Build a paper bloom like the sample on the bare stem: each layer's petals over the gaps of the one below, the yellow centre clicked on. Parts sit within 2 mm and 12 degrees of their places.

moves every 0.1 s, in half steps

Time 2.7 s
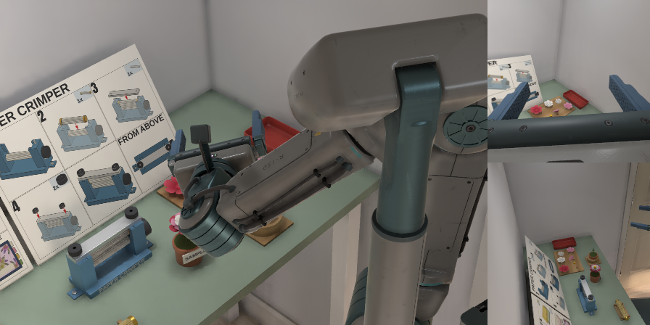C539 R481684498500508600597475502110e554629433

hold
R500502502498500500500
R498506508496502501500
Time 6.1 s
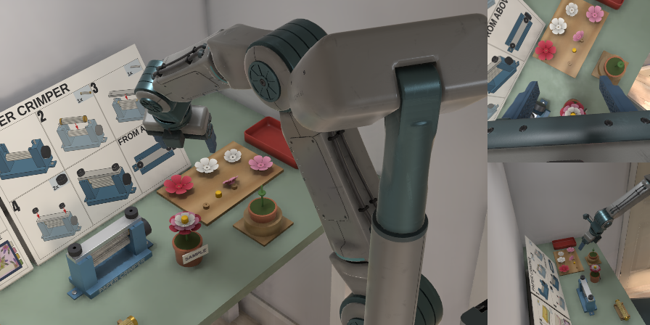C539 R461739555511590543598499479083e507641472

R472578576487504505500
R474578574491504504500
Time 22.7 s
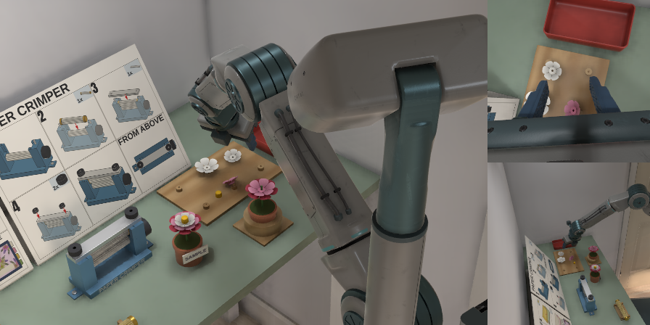C539 R483771600521587546588504453056e498668503

R480536569508534502500
R484538556508528502500
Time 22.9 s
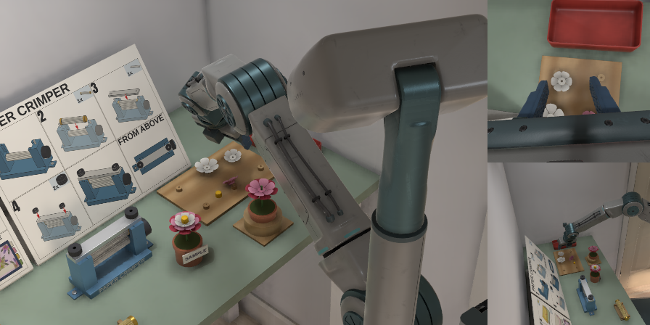C539 R481775606526585545582505443056e494677508

R490544537504518501500
R496542520502508500500
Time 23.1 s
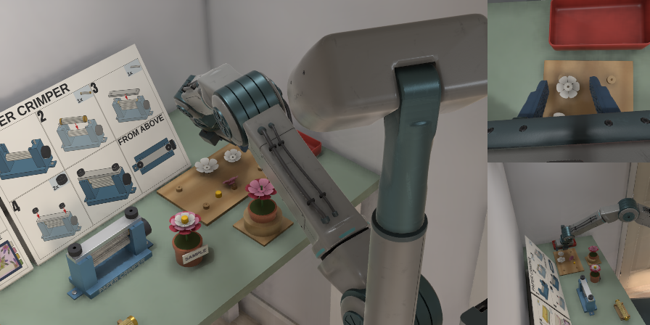C539 R480780609528585544579506439056e492684511

R498530508502504500500
R502518502
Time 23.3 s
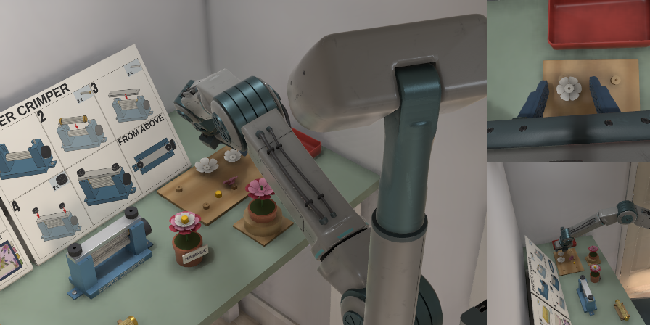C539 R480783610529585545578506438056e492688512

hold
R500502500
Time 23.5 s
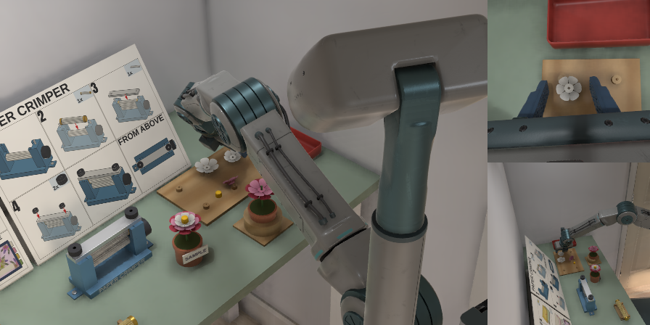C539 R480783610529585545578507438056e491689513

hold
hold
R500504500
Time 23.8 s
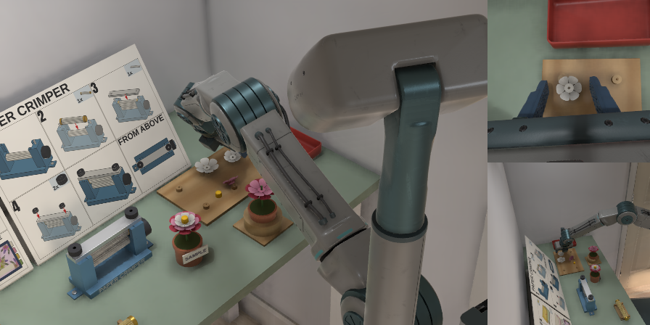C539 R480783610529585545578507438056e491689512

R500508502500500500496
R500516502498500500500
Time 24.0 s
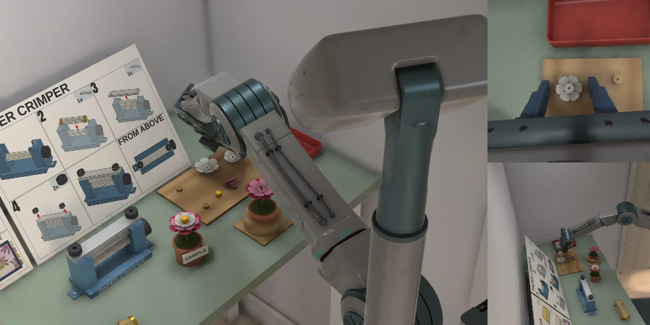C539 R480784610529585545578507438052e491689513

R497522504498500500497
R500522502
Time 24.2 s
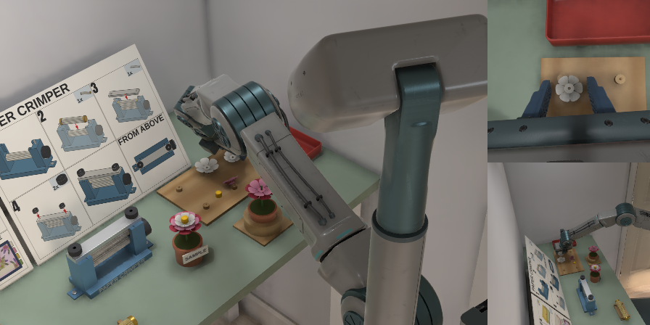C539 R480787610529585544578506438049e491691514

R498514500
R500504500
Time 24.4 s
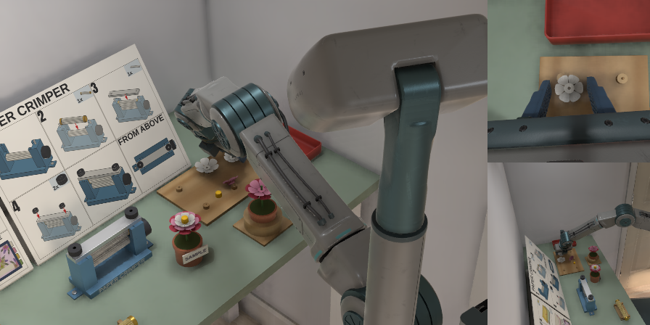C539 R480788610529585544578506438049e491692514

hold
R500500500500500500487
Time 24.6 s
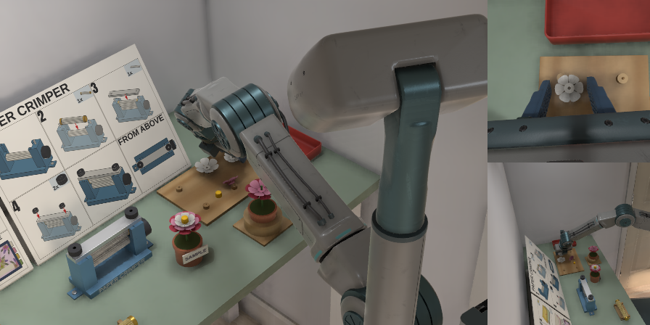C539 R480788611529585544578506438039e491692514

R500500500
hold
hold
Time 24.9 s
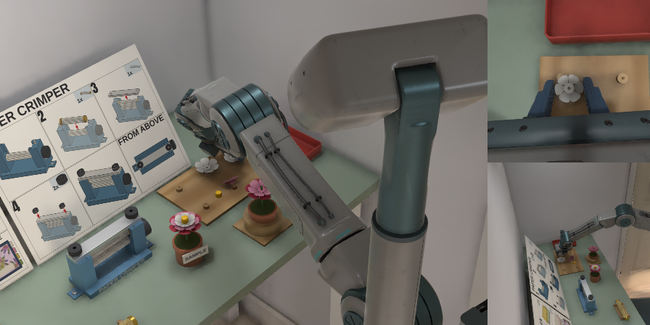C539 R480788611529585544578506438039e491692514

hold
R500492500
R500482498500498500500
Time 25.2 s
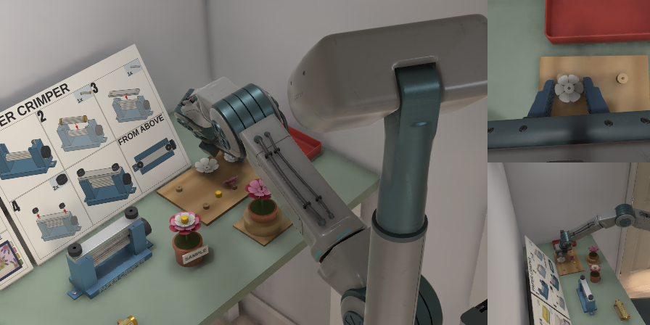C539 R480788611529585544578506438039e491692514

R503466486498496500500
R508454473498492502500
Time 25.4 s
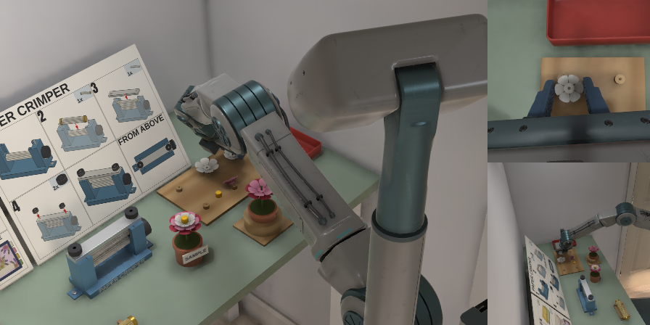C539 R480785610528585544579506439039e492689513

R514446450494486501500
R521444429492482498500
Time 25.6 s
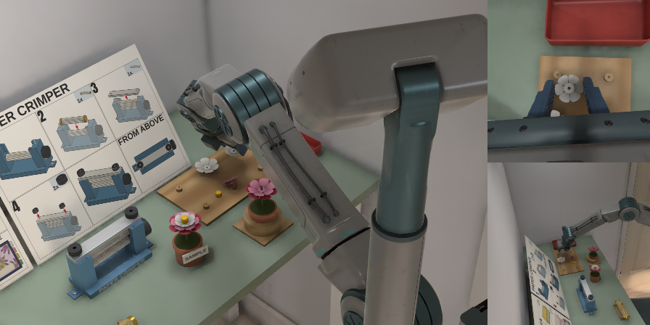C539 R481779605526586544581505442039e493681510

R524440415490478498500
R525436409490476500500
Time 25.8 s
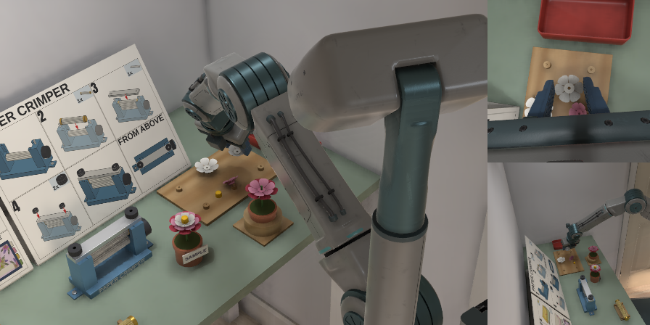C539 R483773597523587544586503449039e496670504

R529434408488476500500
R529436408488476500500
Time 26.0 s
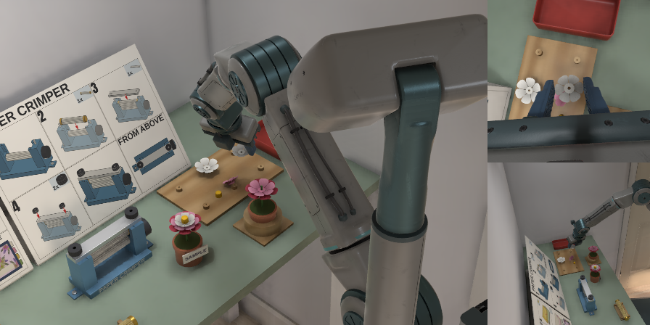C539 R486766588519589542590502456039e502660498

R528444406488476498500
R528452404490478500500
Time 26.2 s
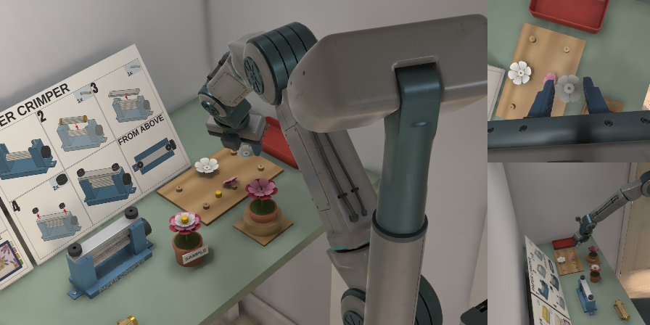C539 R489760578516590541593500464039e507651491

R530470402492482500500
R529488408494486499500e529454441
